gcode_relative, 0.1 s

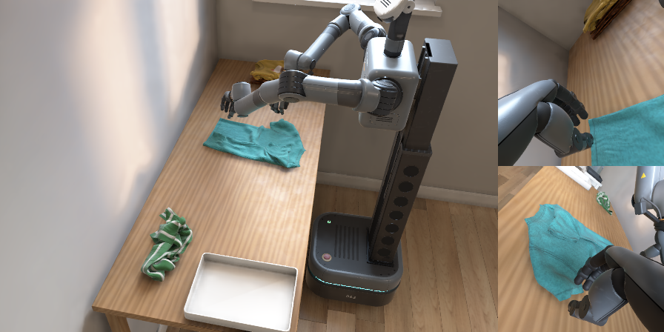R 437 -145 71, -1 0 -100, 39 92 0, 26, tips 17 26 123, 25 68 124, 6 69 124, -15 69 121. L 663 -57 81, 32 0 -95, -28 95 -9, 22, tips 17 -28 124, 25 -67 124, 6 -65 125, -14 -66 121. Base. Camera 292 1527 1208, 13 -74 -66, -98 -18 1

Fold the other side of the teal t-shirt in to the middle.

T1 G91 G1 X-3.7 Y5.3 Z-6.6 A-0.1 B0.2 C1.7 S22.8
T1 M100 (thumb) 0.0 2.3 0.0
T1 M100 (index) 0.0 -1.3 0.0
T2 G91 G1 X7.9 Y-9.5 Z-9.9 A0.0 B0.0 C0.0 S22.3
T2 M100 (index) 0.0 1.7 0.0
